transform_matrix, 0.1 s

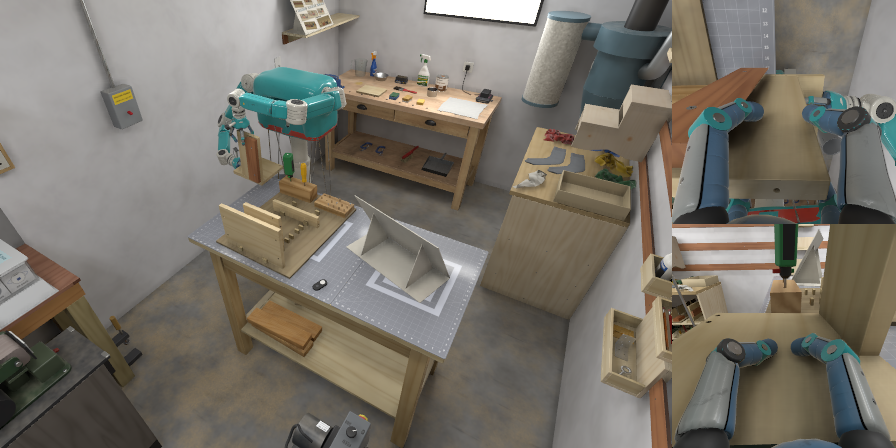R 337 -81 1028, 2 100 -5, 70 -5 -72, 22, tips 0 -17 123, 18 0 123, 0 18 122, -18 0 123. L 415 -38 1251, -3 -6 -100, 71 -71 3, 49, tips 0 31 123, 33 0 123, 0 -31 124, -31 0 123. Base. Camera 1670 1226 2123, -67 -39 -63, -50 86 0
right matrix: 0.718 0.695 0.023 0.337 0.021 -0.054 0.998 -0.081 0.695 -0.717 -0.053 1.028; gripper: 0.022; thumb: 0.000 -0.017 0.123; index: 0.018 0.000 0.123; middle: 0.000 0.018 0.122; ring: -0.018 0.000 0.123
left matrix: 0.706 0.707 -0.027 0.415 0.705 -0.706 -0.064 -0.038 -0.064 0.026 -0.998 1.251; gripper: 0.049; thumb: 0.000 0.031 0.123; index: 0.033 0.000 0.123; middle: 0.000 -0.031 0.124; ring: -0.031 0.000 0.123
base: 0.000 0.000 0.000

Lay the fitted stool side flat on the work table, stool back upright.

right matrix: 0.712 0.702 0.025 0.336 0.006 -0.043 0.999 -0.081 0.702 -0.711 -0.035 1.030; gripper: 0.007; thumb: 0.001 0.014 0.099; index: -0.024 -0.005 0.080; middle: 0.002 -0.019 0.093; ring: 0.022 -0.006 0.086
left matrix: 0.706 0.708 -0.027 0.414 0.706 -0.706 -0.064 -0.038 -0.064 0.026 -0.998 1.251; gripper: 0.046; thumb: 0.000 0.029 0.123; index: 0.033 0.000 0.124; middle: 0.000 -0.028 0.123; ring: -0.029 0.000 0.123
